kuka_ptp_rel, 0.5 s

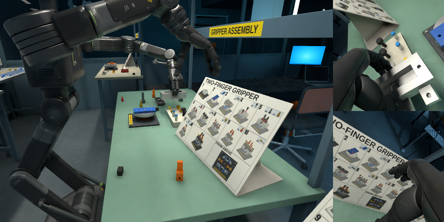R joints 99 71 -80 94 80 -74 23, 510 -419 330, 0 0 -100, 100 0 0, 96, tips 15 -12 123, 21 106 124, 4 106 125, -13 107 122, -28 104 102. L joints 89 25 -104 62 130 -56 -64, 560 83 130, 0 0 -100, -7 100 0, 48, tips 15 -15 125, 24 -77 125, 6 -78 125, -10 -43 56, -22 -42 51. Torso joints 375. Base. Camera 303 -995 429, 18 92 -35, 98 -20 0

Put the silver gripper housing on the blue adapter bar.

R: PTP_REL {A1 0.07, A2 0.16, A3 0.04, A4 0.30, A5 -0.01, A6 -0.08, A7 0.12}
L: PTP_REL {A1 5.87, A2 4.62, A3 -5.60, A4 15.35, A5 -6.13, A6 11.19, A7 19.58}
L: GRIP(33.0)
